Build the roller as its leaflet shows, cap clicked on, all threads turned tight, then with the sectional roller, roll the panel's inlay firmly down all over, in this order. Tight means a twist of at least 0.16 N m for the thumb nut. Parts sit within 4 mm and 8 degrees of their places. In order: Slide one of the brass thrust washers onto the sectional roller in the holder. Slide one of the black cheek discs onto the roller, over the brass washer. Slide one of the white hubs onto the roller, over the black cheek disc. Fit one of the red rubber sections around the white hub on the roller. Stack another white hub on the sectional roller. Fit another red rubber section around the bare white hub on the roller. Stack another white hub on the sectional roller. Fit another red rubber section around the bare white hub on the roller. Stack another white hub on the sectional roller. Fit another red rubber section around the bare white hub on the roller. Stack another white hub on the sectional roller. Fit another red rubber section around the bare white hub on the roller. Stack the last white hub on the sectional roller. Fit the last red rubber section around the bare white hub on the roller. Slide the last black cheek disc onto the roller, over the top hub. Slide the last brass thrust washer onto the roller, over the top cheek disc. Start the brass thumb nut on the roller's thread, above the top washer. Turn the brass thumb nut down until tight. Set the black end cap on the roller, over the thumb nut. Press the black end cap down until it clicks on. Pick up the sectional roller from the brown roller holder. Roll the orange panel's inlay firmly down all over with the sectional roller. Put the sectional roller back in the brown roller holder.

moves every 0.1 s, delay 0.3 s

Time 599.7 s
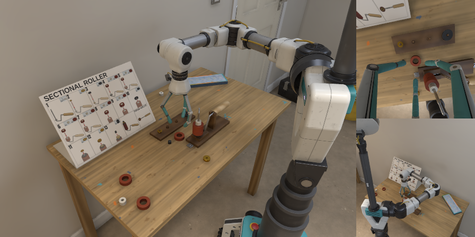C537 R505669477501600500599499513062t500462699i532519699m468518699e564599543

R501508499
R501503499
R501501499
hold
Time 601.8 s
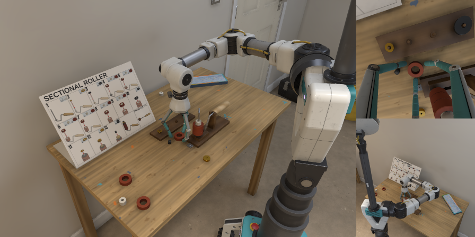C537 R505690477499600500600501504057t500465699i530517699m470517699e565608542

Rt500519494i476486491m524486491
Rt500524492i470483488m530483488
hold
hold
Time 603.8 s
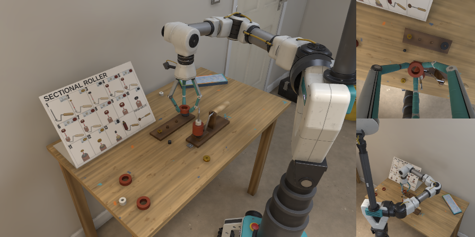C537 R511651476500600500582500557040t500474698i523514699m477514699e566591544

R526486494
R521492494500496500500
R515496496
R510498497
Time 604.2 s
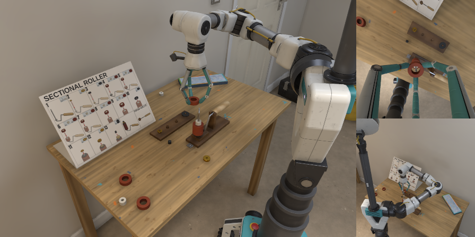C537 R520641475500600500568500573040t500474698i523514699m477514699e569587545

Re505497502
hold
hold
hold
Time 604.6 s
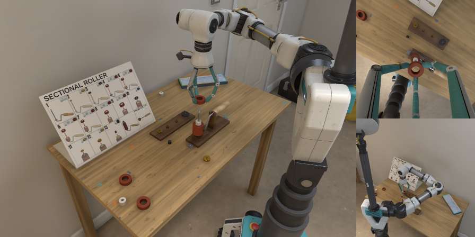C537 R525640474500600500567500574040t500474698i523514699m477514699e571587546

R500505498
R499511498
R499518498
R500521498
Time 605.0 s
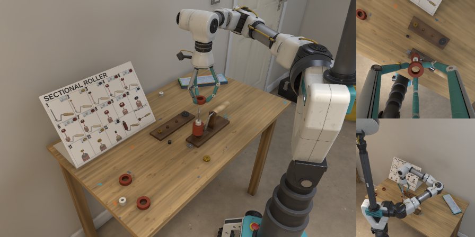C537 R525640474500600500567500574040t500474698i523514699m477514699e571586547

R501526498
R501530498
R500533499
R500533499
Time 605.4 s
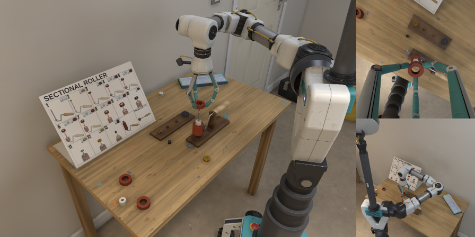C537 R525647473500600500567500574040t500474698i523514699m477514699e571588547

R501531499
R501527499t500520495i470482488m530483488
R501521499
R501516499
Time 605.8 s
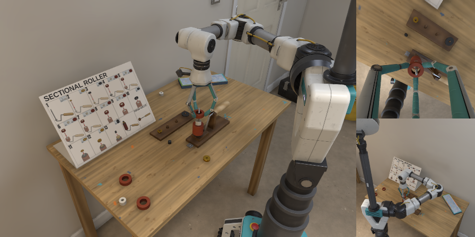C537 R524657473500600500567500574040t500474698i523514699m477514699e572594547

R500511499
R500507498t500516496i477487492m523487492
Rt500505499i492496498m508495498
Rt500499500i501500500m499500500
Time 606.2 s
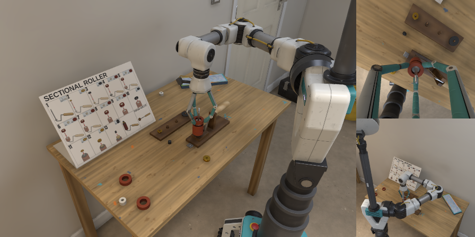C537 R525665473500600500567500574040t500474698i523513699m478514698e572598548

Rt500499500i501500500m499500500
Rt500498500i501500500m499501500
Rt500498500i502500500m499501500
Rt500496500i503501500m497501500
Rt500497500m497501500
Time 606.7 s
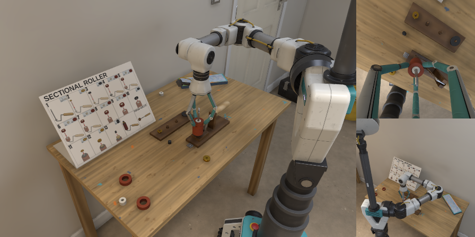C537 R525667473500600500567500574044t500472698i525515699m476515699e572598548

Ri503502500
R501499499501500500500t500498500m498501500
Rt500498501
Rt500498501m498500501
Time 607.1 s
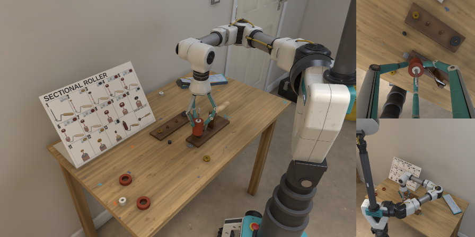C537 R524667473500600500567500574049t500469698i527515699m474516699e572599547

hold
hold
R501489499
R500478499t500502500i498499500m503499500e503488502
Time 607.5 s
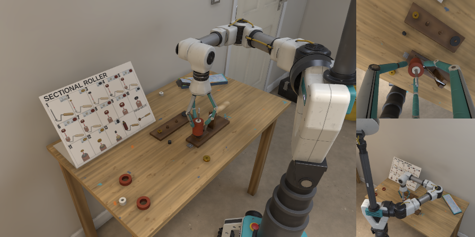C537 R525667473500600500567500574055t500466699i529517699m470517699e572598547

R500463499t500505500i496498500m505498500
R499455502500499500500m505498500
R493457514500495500500t500505500i496498500m505497500
R486466529500491500500t500501500i499500500m501499500
R480486543501488500500t500507498i491495498m509494497
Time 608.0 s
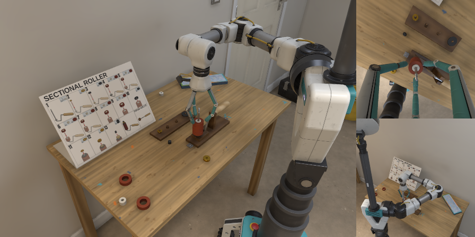C537 R524663474500600500567500574053t500467699i528516699m471516700e572595547

R477503551501486500500t500501500i499499500m501499500
R476515554502485500500t500504499i495497499m506497498
R475519554502485500500t500498501i503501501m496502501
R475519554502485501500i502501501
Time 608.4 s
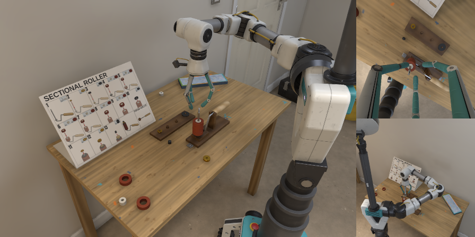C537 R520649482500600500560500580041t500473699i523514699m477513699e576591549

R475519554501485501500t500498501
R475519554501485501500e511504504
R475519554501485501500
R475519554502485501500
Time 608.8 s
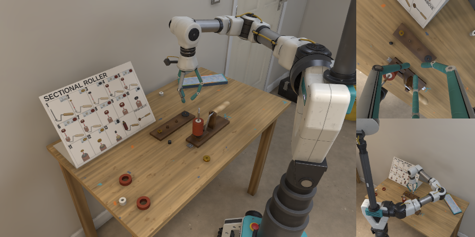C537 R511655501500600502545499589037t500474699i522512699m478512699e582594552

R475519554502484502500
R475519554502484502500
R475519554502485502500
R475519554502485501500
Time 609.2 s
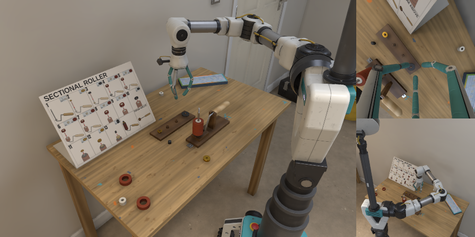C537 R502662520500600502528498596040t500474699i523513699m477513699e585596553

R475519554501485501500
R475519554501485501500
R476519553501487501500
R478517547502491502500
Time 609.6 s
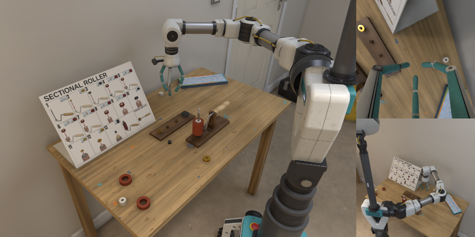C537 R494669537498600503513497599040t500474699i523513699m477513699e583598552

R482516538
R487514527
R492511518
R495508509
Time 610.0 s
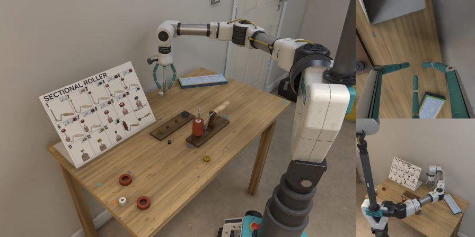C537 R485676556497600502496498600040t500474699i523513699m477513699e576601549

R498505504
R500503501
hold
hold
